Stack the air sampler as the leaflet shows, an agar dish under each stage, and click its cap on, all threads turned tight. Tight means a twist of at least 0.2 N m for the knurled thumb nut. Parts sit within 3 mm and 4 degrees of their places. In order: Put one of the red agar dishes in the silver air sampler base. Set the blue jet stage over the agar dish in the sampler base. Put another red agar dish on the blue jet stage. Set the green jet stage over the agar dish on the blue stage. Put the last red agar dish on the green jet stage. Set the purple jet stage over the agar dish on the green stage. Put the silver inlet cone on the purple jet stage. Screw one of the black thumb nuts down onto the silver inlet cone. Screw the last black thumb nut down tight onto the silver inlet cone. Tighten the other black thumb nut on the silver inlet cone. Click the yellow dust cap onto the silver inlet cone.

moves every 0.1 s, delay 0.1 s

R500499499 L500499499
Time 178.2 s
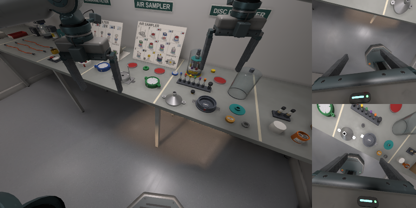C546 R561568360500600500599500490128e623513303 L448576338500600500599500490128e368524314

R500497499 L500497499
R500492499e499494502 L500492499e501494501
R500484499e499486502 L500484499e501486501
R500475498e499477501 L500475499e501477501
R500468498e498472501 L500467498e502472501
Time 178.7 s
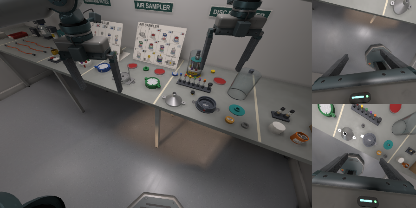C546 R561568360500600500599500490128e623514302 L448576338500600500599500490128e368524314

R501466498e498471501 L500465498e502470501
R501467499e498471502 L501466499e502471501
R500469499e498472502 L501469499e502472502
R500470499e498472502 L501471499e501472502
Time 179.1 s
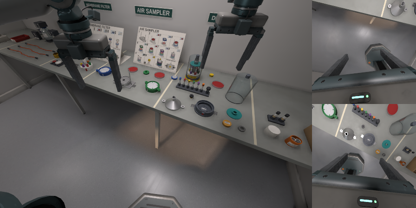C546 R561567360500600500599500490128e623513302 L448574338500600500599500490128e368523314

R500470499e499472502 L500471499e501472501
R500471499e499473502 L500471499e501472501
R500470499e499473502 L500471499e501472501
R500471499e499473502 L500471498e501473502
